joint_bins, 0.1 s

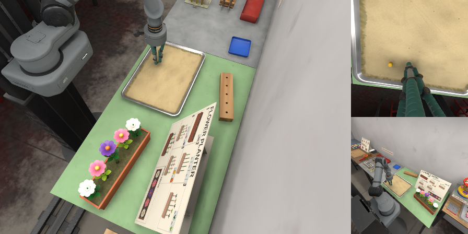R joints -85 49 48 112 -5 23 -27, 354 363 21, 0 0 -100, 84 -54 0, 14. Torso joints 779. Base. Camera 715 -353 871, -15 45 -88, 93 37 3

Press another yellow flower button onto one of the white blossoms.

128 128 128 128 128 128 128 17 128 128 128 128
